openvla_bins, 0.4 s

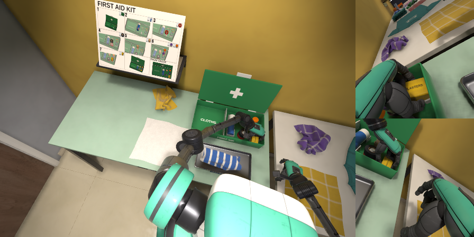R 510 260 888, -2 42 91, 45 -81 38, 54, tips 14 0 124, 15 93 126, 6 44 74, -10 40 66, -21 39 60. L 470 130 1081, 10 60 79, -98 -7 18, 23, tips 14 -20 124, 15 -70 125, 6 -45 62, -10 -43 56, -22 -42 51. Base. Camera 1019, 5 -48 -87

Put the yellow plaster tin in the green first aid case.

128 128 128 128 128 128 141 128 128 128 128 128 128 128 128 128 128 128 128 128 128 128 127 126 125 128 129 129 62 127 140 130 126 115 131 128 128 128 128 128 128 128 128 128 128 128 128
